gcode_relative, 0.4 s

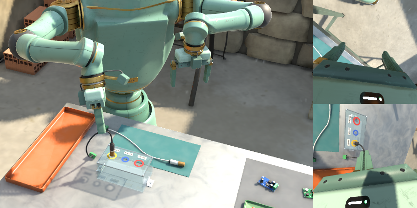R 690 -221 173, 43 6 -90, 89 -21 41, 3. L 458 129 126, 0 0 -100, 0 100 0, 110. Camera 1589 -374 965, -75 26 -61, 29 96 5

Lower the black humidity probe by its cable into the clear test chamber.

T1 G91 G1 X0.6 Y-0.7 Z-10.9 A0.0 B0.0 C0.0 S0.0
